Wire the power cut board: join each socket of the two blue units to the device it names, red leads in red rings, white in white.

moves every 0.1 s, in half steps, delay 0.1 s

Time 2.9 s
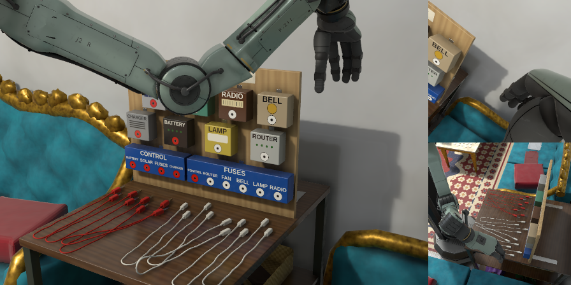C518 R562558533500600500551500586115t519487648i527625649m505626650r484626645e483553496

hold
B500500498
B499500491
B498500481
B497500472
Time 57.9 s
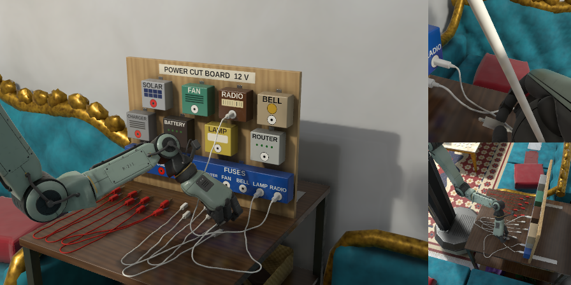C518 R502660568525592530578500437000t521544628i526568632m508554575r486551567e396621513

R466424470494496492500t504521488
R479410499494496492500
R490406520494496492500
R492404530494496492500
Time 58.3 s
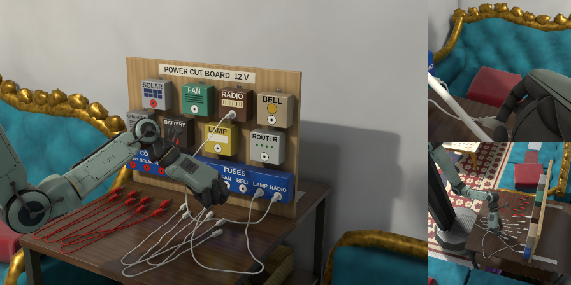C518 R497641566530591527579492440000t521544628i525568632m508554575r486551567e393622512

R487406535495496494500
R473422546495496494500
R453440560494494492500
R439464568494494492500
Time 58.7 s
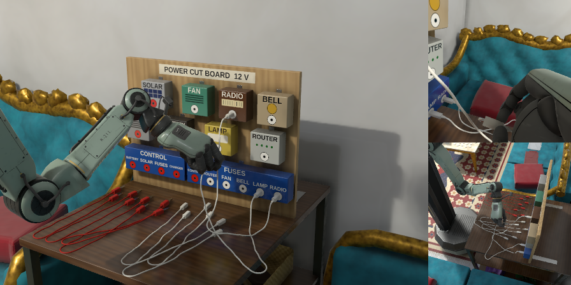C518 R491624576534591524581485443000t521544628i525568632m508554575r486551567e394620520

R439480573497496493500
R467492581497496493500
R506498588495494494500
R532506573496496495500t504519489i504480486
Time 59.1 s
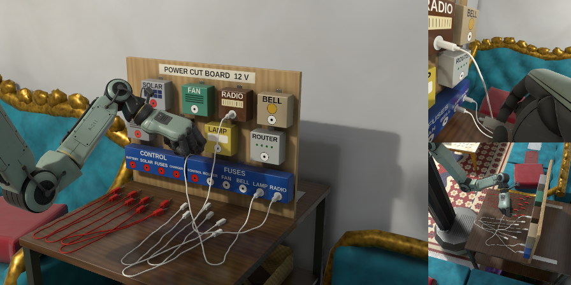C518 R484621594539589522581478446000t521544628i525568632m508554575r486551567e393617529

R542516551498498496500t504521488i504478485
R534528535
R523536527
R511530515
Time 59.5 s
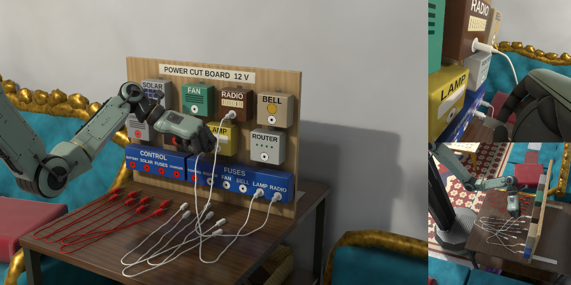C518 R491627604540589521581476447000t521544628i525568632m508554575r486551567e397613535

R504512505
R502502499500498500500t504520489
Rt503516492i503482489r500501499
Rt503512494i503486492m500500499r500501498
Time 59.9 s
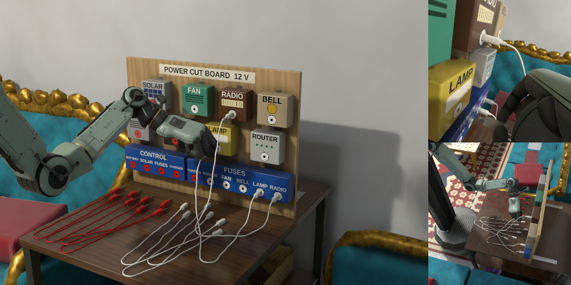C518 R491628604540589522582476448000t521544628i525568632m508554575r486552567e397613535

Rt502510495i501488493r500501499
hold
Rt502510495m500500501r500500501
Rt503512495i503488493
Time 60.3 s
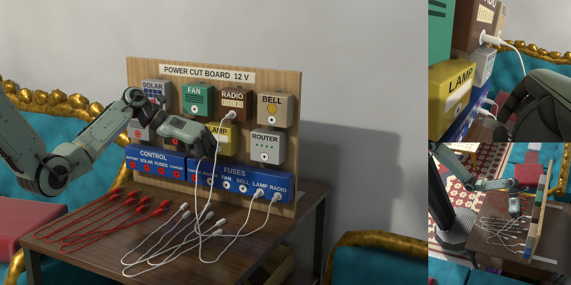C518 R491628604540589522582476448000t521543628i524568632m508554574r486553566e397613535

Rt502511495r500499501
hold
R503500505
R513498518500498500500
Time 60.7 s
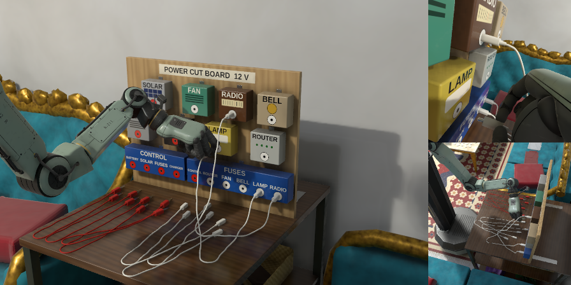C518 R492628605540589522582476448000t521544628i526568632m508554575r486552567e397612535

R519498526
R518500525498498501500
R514500520
R509498514500498500500
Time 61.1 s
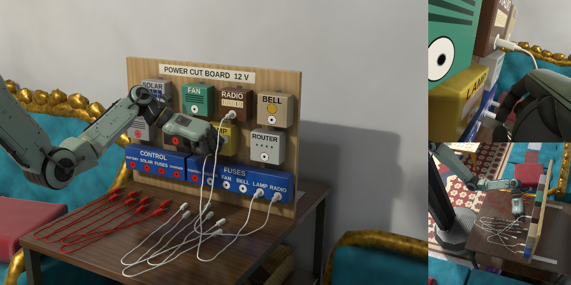C518 R496628610539589522583476449000t521544628i526568632m508554575r486552567e400609540

R505498511
R504498509
R503500507
R504500509t503511495
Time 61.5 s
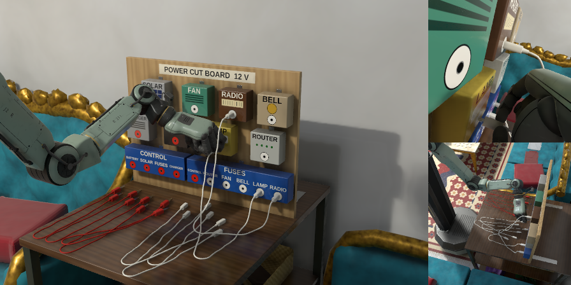C518 R497628612539589522583476450000t521544628i526568632m508554575r486552567e401608541

R505498511t504513494i501486491
Rt504516492i501483489
Rt505518491i502482488
Rt505520489i502480486
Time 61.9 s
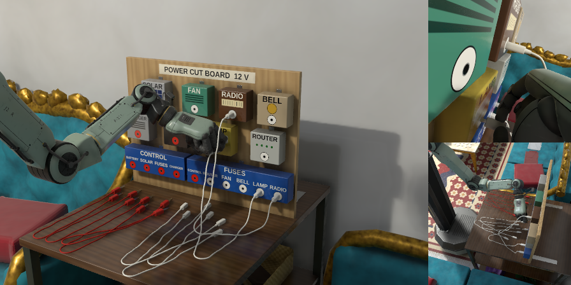C518 R497628612539589522583476450000t520544628i527568632m508554575r486552567e402607542

Rt506522488i503478485
hold
hold
R502498504511504495500t507523486i506477483
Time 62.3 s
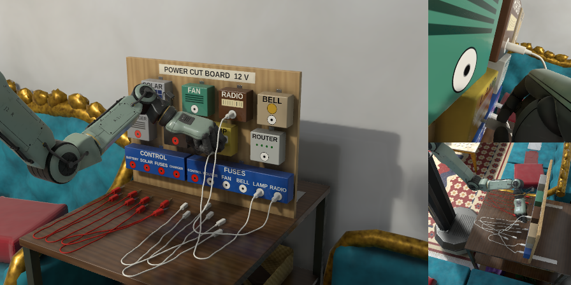C518 R497628613539589522583476450000t520544628i524569632m508554575r486552567e402607542

R500500504521508488500t507524485i506476482
R501498506525510486500
R501498506527510487500
R501498506526510486500
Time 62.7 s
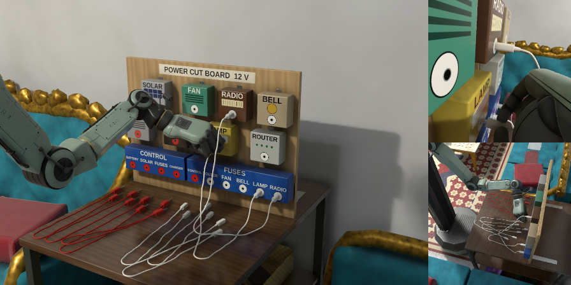C518 R497627613549580534577478440000t520544628i524569632m508554575r486552567e399610538

R502500508525510486500
R505500515515510493500
R510500522505508497500
R513500527502506499500
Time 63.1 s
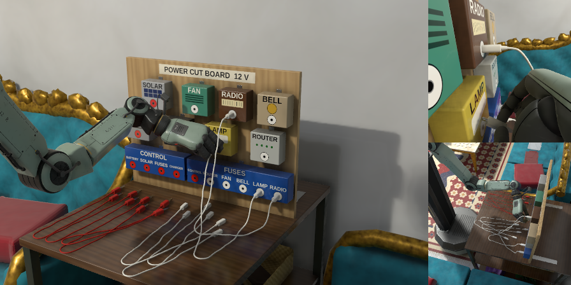C518 R498628615556573539571481432000t520545628i524568632m508554575r486552567e398610538

R514500529500506500500
R509502520
R504500509
hold
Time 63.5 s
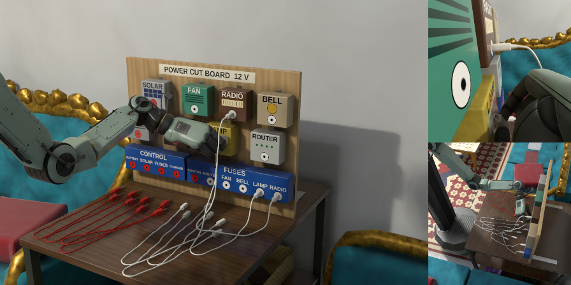C518 R500628618558572538569481430000t519545627i524568631m508554575r486552567e400608542

hold
hold
hold
hold
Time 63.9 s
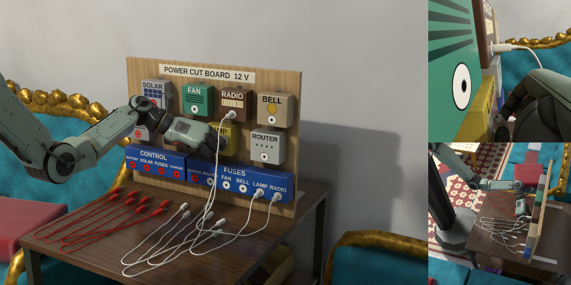C518 R500628618558573538569481430000t519545627i524568631m508554575r486552567e400607542

hold
R489500481t508522488i505477485
R474500459t508521489i505479486
R467502447t507520490i504480487
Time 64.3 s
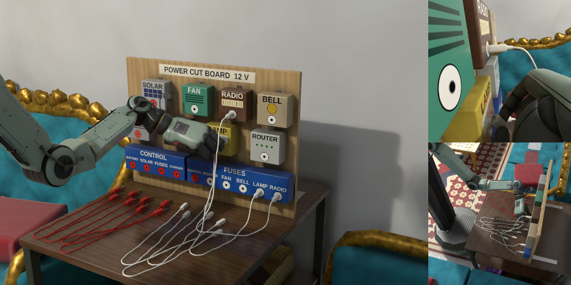C518 R497628614557573538570481431000t520545627i524568631m508554575r486552567e397611538

R461504445501500502500t507519491i504480488
R449514442498496505500i504481489
R435522442493494510500t506518491
R428526441492494512500
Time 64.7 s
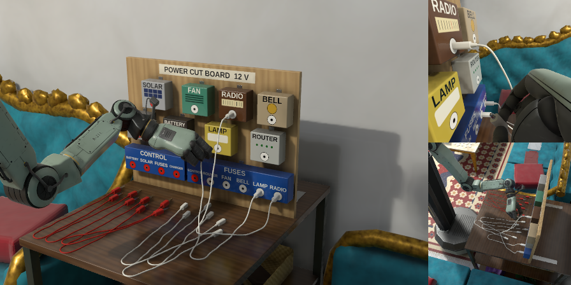C518 R486630601553576538572483433000t522544628i524568632m508554575r486552567e389619526

R426526440492492512500i504481488
R426528440492492512500t504518491
R428530441492494512500
R432534448492494512500
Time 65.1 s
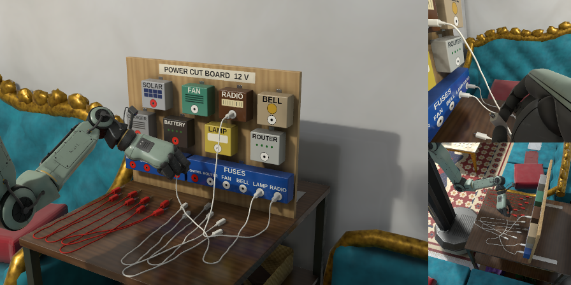C518 R469636588544582537577486438000t522544628i525568632m508554575r486552567e380625511

R434536453492494512500
R439538458493494512500
R443540463493494512500
R444542464494494511500
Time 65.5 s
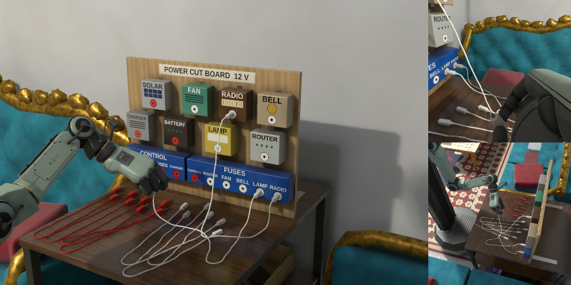C518 R455645578535587534581490442000t522544628i525568632m508554575r486552567e373627499

R446542464494494511500t503516492i503483489
R446542464493494510500t503512495i502487492
R446544465493494510500t503510496i502489493
R452546474496494511500t503508497i501490495
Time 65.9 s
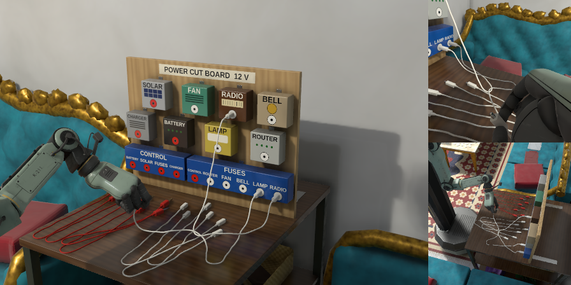C518 R442655570527591532584494446000t522544628i524568632m508554575r486552567e367628487

R461546483496494511500
R479544499
R498538514
R507532521
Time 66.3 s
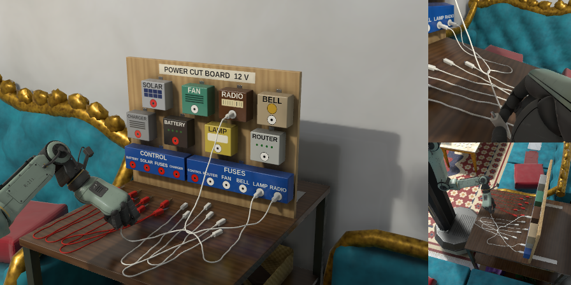C518 R437664569522592531586497449000t522543629i524569632m508554575r486552567e366627484

R510530522t502510496i502489494
R513526523t502509496i502490494
R513522523t502510496i502489494
R512518521t502509496i502490494
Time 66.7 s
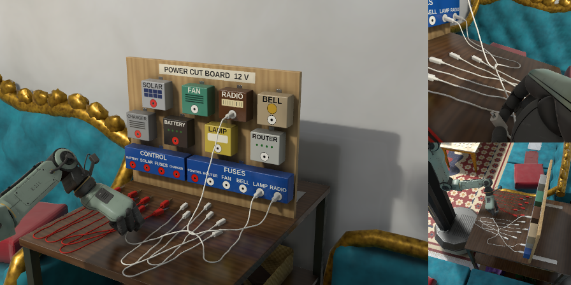C518 R439671574522593531586497449000t522543629i524568632m508554575r486552567e368628489

R511516519
R511514519
R512512521
R511510519
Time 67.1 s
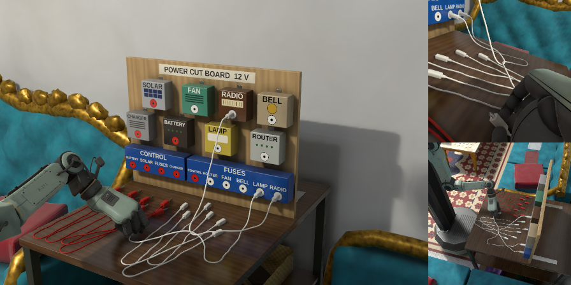C518 R442674579522593531586497449000t522543628i524568632m508554575r486552567e370628493

R509510515
R509508514
R509506514500500500500
hold
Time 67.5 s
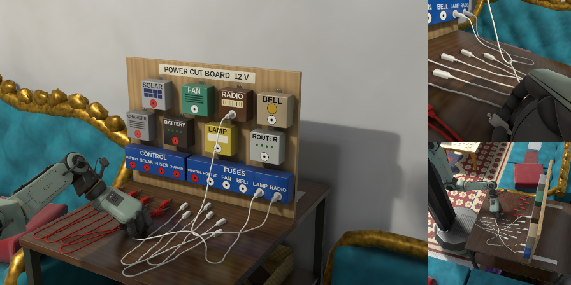C518 R444675582522593531586497449000t522543628i524568632m508554575r486552567e371627497

hold
Rt502510496i502489494
Rt502511495i503488493
Rt501509496i502490495
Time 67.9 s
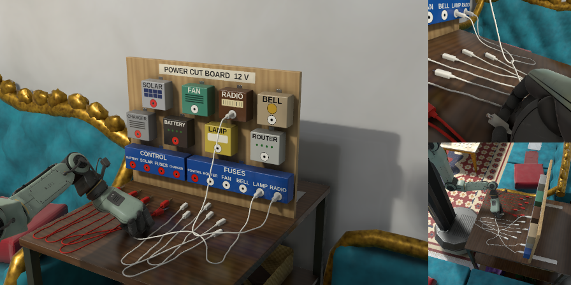C518 R444675582522593531586497449000t522543628i525568632m508554575r486552567e371627497

Rt500503499i500496499
Rt500499500i499500500
Ri499501500
Rt500499500i500501499
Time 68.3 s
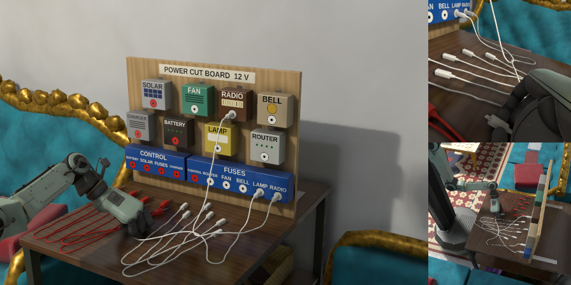C518 R444676582522593531586497449001t522542629i524570633m508554575r486552567e371627497

Ri500501499
R500500500t501497500i500503499
Rt501496499
hold
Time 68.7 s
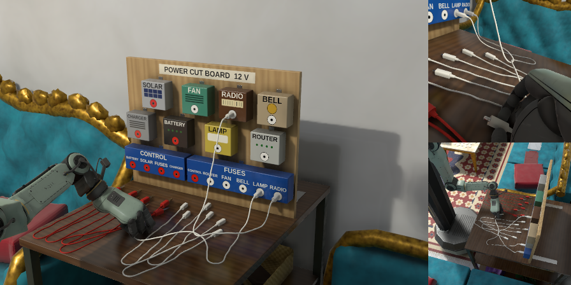C518 R444676582522593531586497449005t522539628i524573631m508554575r486552567e371627497

Rt500499500i500502500m500499506r500498505
Rt500501501m500499507r500497508
Rt500502501i500500499m500500507r500498509
Rm500500507r500499507
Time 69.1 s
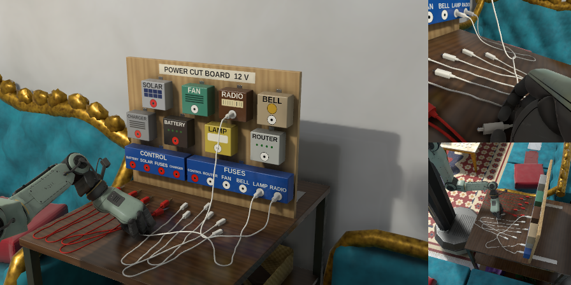C518 R444676582522593531586497449006t522539629i524574631m508553582r487549575e371627497

Rm500499506
Rm500499505r500500503
hold
R500500500500498500500m500500502
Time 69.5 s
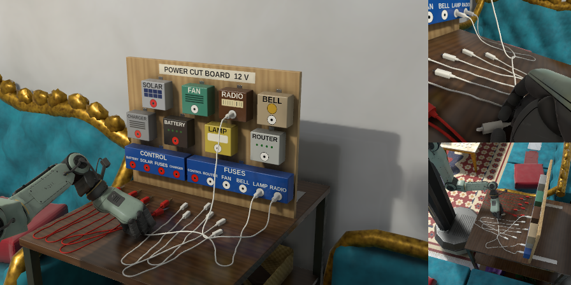C518 R444676582522593531586497449004t523539629i524574631m508552589r487549579e371627497

R501500502500488500500
R502500504500478500500
R502502504500474500500
R504502505500474500500
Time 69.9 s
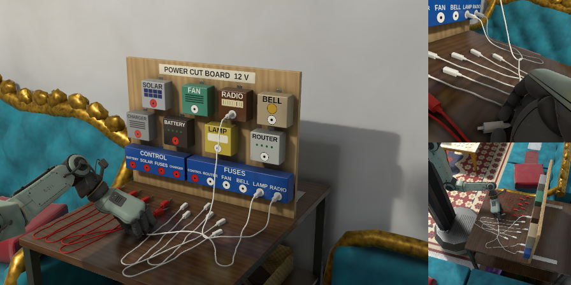C518 R444676583517593533592497461004t523540629i524574631m508552590r487549580e370628493

R504500505500474500500
R502500504500476500500
R501500502502486499500
R500500500502494499500
